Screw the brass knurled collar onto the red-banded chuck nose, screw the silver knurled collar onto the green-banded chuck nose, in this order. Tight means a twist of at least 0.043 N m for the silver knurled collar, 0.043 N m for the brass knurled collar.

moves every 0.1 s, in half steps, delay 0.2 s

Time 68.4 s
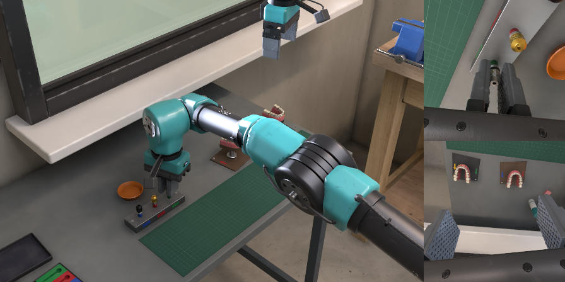C537 R541647536500600500453500412094 L474717492499600499422499563013

L497500503499606502500
L497500503499608502500
L496500502499606502500
L496500502499606502500
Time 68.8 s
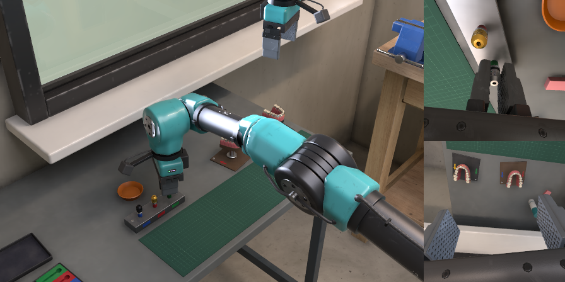C537 R541647536500600500453500412094 L474717492498600499501501600013

L496500502499608502510
L497500503500578500509
L499500502500536500500
hold
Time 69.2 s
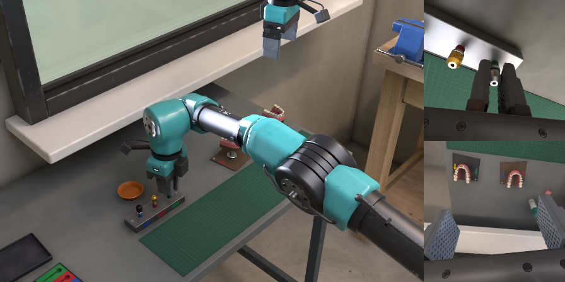C537 R541647536500600500453500412094 L474717493498600500563502578022

hold
L500500500500472500500
L500500500502430501500
L500502500503404500500
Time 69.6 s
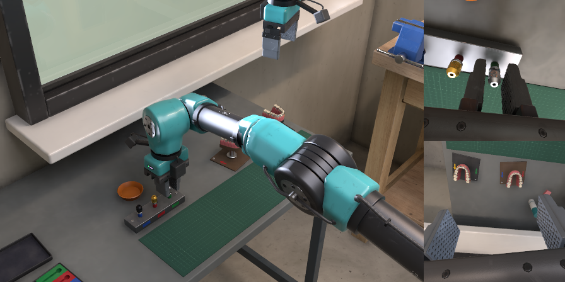C537 R541647536500600500453500412094 L474717493498600500563502578022

L500500500503396500500
L500500500503394500500
L500500500503396500500
L500500500503394500500
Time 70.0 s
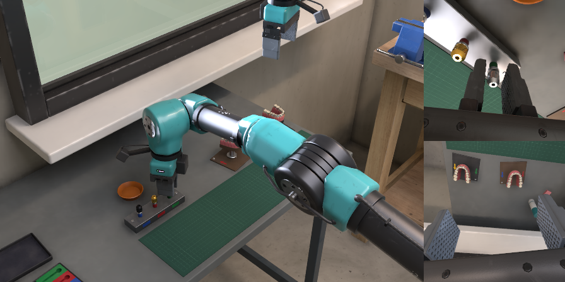C537 R541647536500600500453500412094 L474717493497600500492500600022

L500500500501394498500
L500500500501396498500
L501502498503396500500
L500498500503396500500
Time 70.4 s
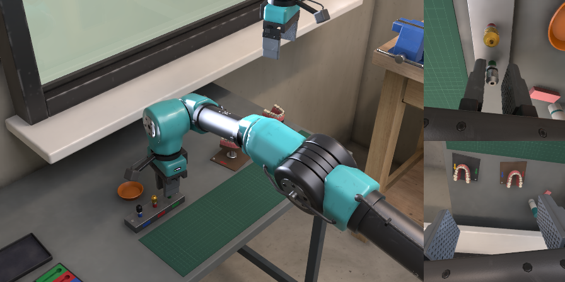C537 R541647536500600500453500412094 L474717493498600500423498564022

L500498500503394500500
L500502500503394500500
L500500500501394498500
L500500500501396498500
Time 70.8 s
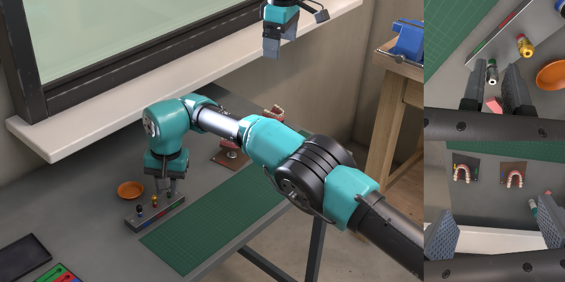C537 R541647536500600500453500412094 L474717493497600500401497490022

L500500500503396500500
L500500500503396500500
L500500500503396500500
L500500500503394500500
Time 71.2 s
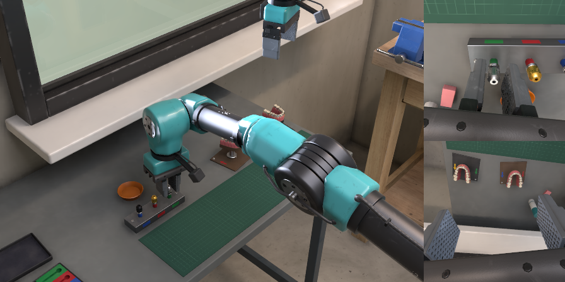C537 R541647536500600500453500412094 L474717493498600500430499429022

L500500500501394498500
L500500500501396498500
L500500500503394500500
L500500500503392500500
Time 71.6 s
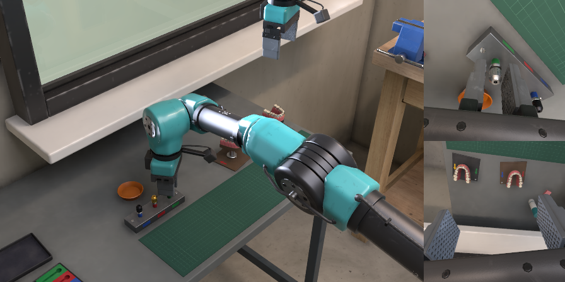C537 R541647536500600500453500412094 L474717493498600500501500400022

L500500500503396500500
L500500500502396501500
L500500500503394500500
L500500500503394500500
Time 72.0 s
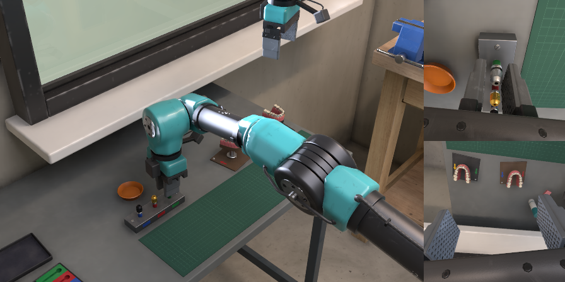C537 R541647536500600500453500412094 L474717493497600500572502431022

L498500499503394500500
L500500500503394500500
L500500500501406498500
L500500500500448500500
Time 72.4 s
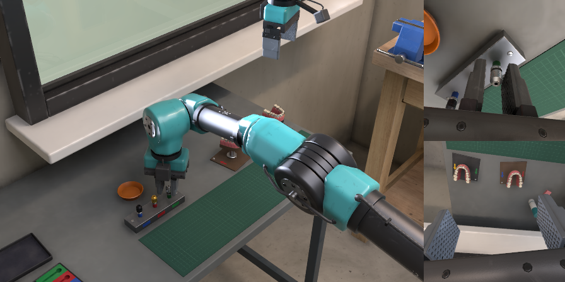C537 R541647536500600500453500412094 L474717493497600500599503514022

L500500500500484500500
hold
L500500500500502500487
hold
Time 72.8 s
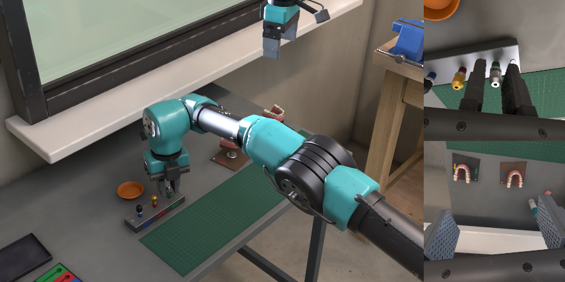C537 R541647536500600500453500412094 L474717493498600500593502537022

L500500500500500500500
hold
L498500499
L498500499500500500495
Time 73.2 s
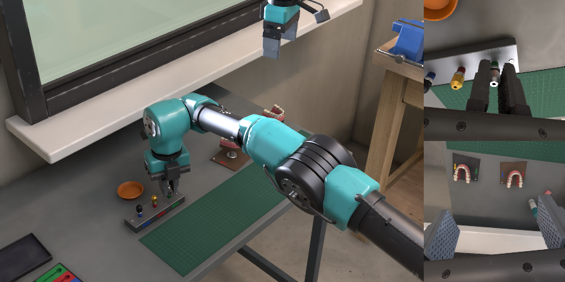C537 R541647536500600500453500412094 L474717493498600500593502537014

hold
hold
L498500499499544502500
L498500499499588502500
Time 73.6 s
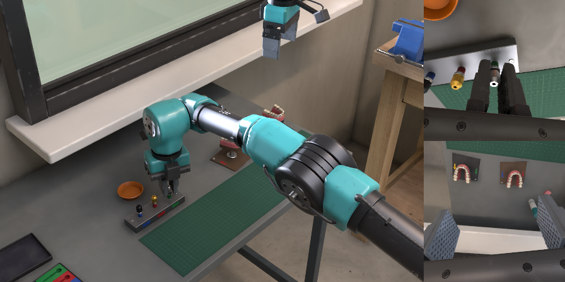C537 R541647536500600500453500412094 L474717493498600500593502537014

L498500499497606500500
L497500497497608500500
L496500499499606502500
L496500499499608502500
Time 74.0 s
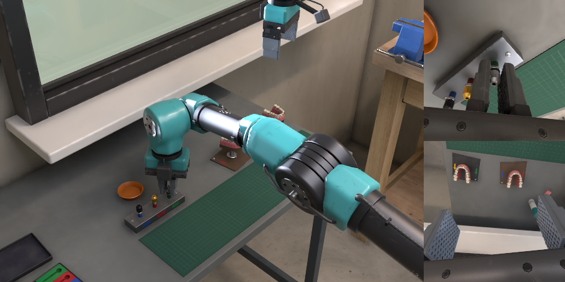C537 R541647536500600500453500412094 L474717493498600500594502467014

L496500499497606503500
L494500500497606503500
L494500500499606502500
L494500500499606502500
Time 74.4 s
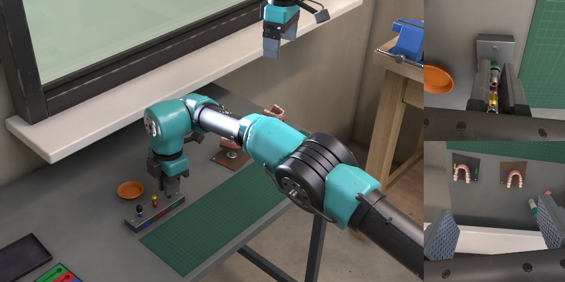C537 R541647536500600500453500412094 L474717492498600500533500405014

L494500500499606502500
L494500500499608502500
L496500502499606502500
L495500503499606502500
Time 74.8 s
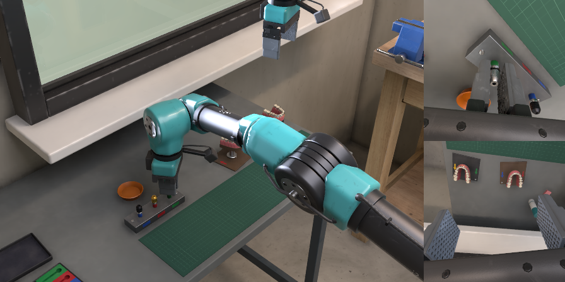C537 R541647536500600500453500412094 L474717492498600500464499407013

L495500503499606502500
L496500502499608502500
L496500502499608502500
L496500502499606502500
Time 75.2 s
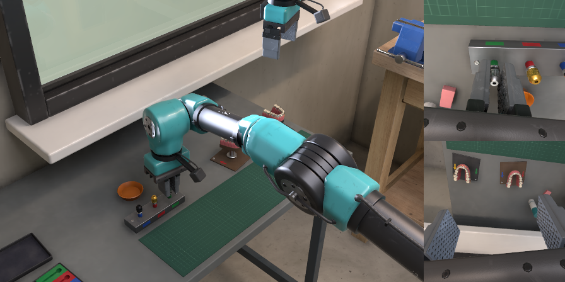C537 R541647536500600500453500412094 L474717492499600500408499460014

L496500502499606502500
L496500502499606502500
L496500502500606503500
L496500502500606503500
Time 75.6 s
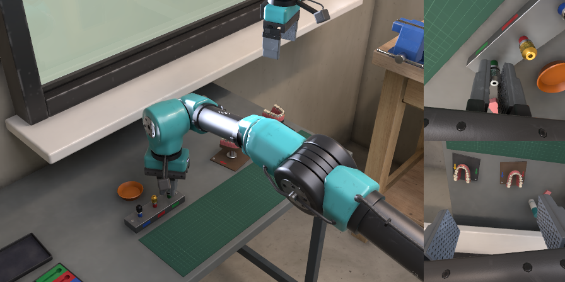C537 R541647536500600500453500412094 L474717492499600500411499546013

L496500502499606502500
L496500502499606502500
L496500502499608502500
L496502502499608502500
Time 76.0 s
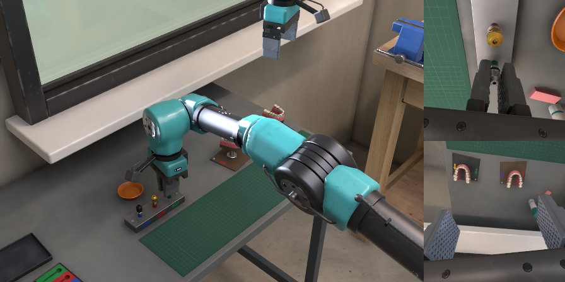C537 R541647536500600500453500412094 L474717492498600500471500596013

L496500502499606502500
L496500502499608502500
L496500502499606502510
L496500502500578503509
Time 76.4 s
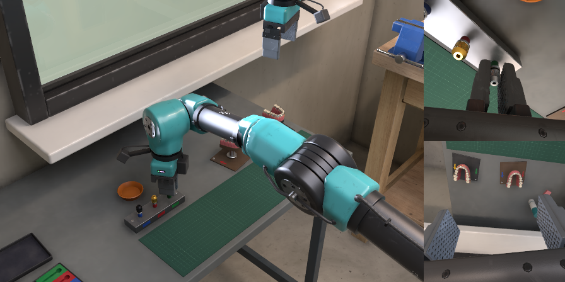C537 R541647536500600500453500412094 L474717492498600500540501592013

L496500502500536503500
hold
hold
L500500500501472498500
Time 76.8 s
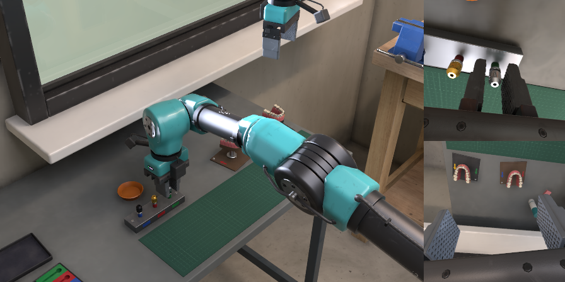C537 R541647536500600500453500412094 L474717493497600500569502572022

L500500500503430500500
L500502500503402500500
L500500500503396500500
L500500500501394498500
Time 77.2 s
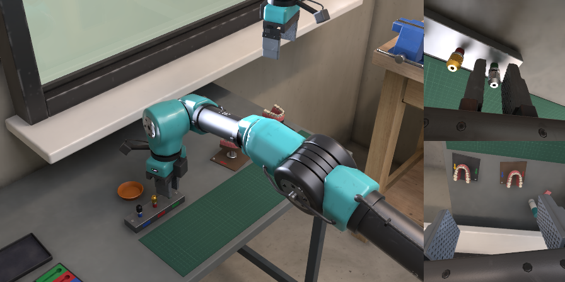C537 R541647536500600500453500412094 L474717493497600500532500595022

L500498500501394498500
L500502500503394500500
L500500500502394501500
L500500500501394498500
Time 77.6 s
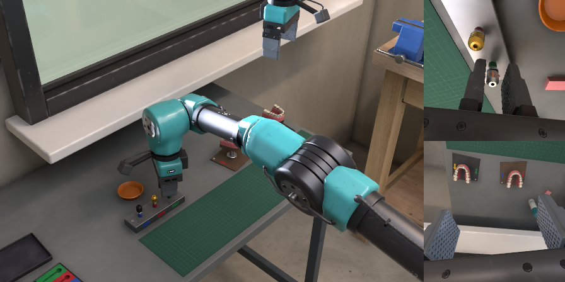C537 R541647536500600500453500412094 L474717493498600500454499589022

L502500501503396500500
L501500498503396500500
L500498500503394500500
L500500500503396500500
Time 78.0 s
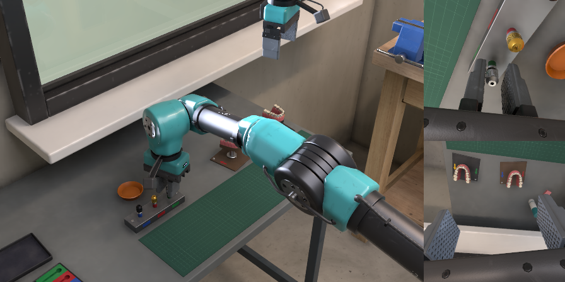C537 R541647536500600500453500412094 L474717493498600500404498529022

L500500500501394498500
L500500500501396498500
L500502500503394500500
L500500500503394500500
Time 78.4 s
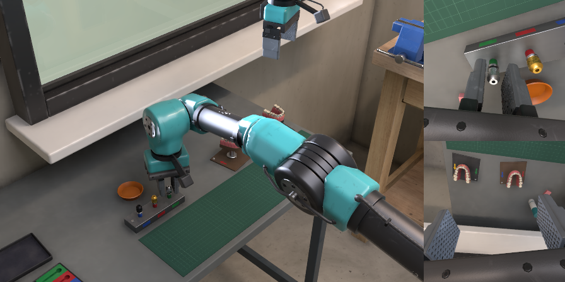C537 R541647536500600500453500412094 L474717493498600500417498444022

L500500500503394500500
L500500500503396500500
L500500500503394500500
L500500500501396498500
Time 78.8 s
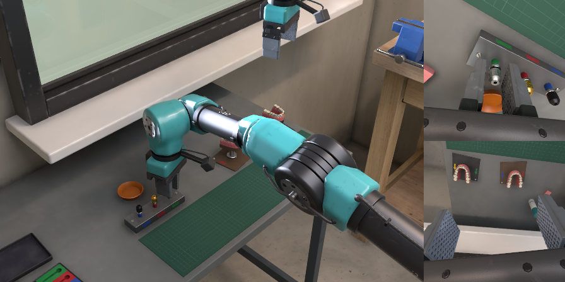C537 R541647536500600500453500412094 L474717493497600500473500404022

L500500500501394498500
L500500500503394500500
L500500500503394500500
L500500500503394500500
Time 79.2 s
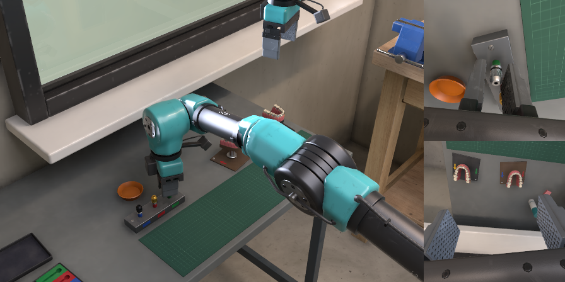C537 R541647536500600500453500412094 L474717493498600500549501413022

L500502500503394500500
L500500500503394500500
L500500500503394500500
L500498500501396498500
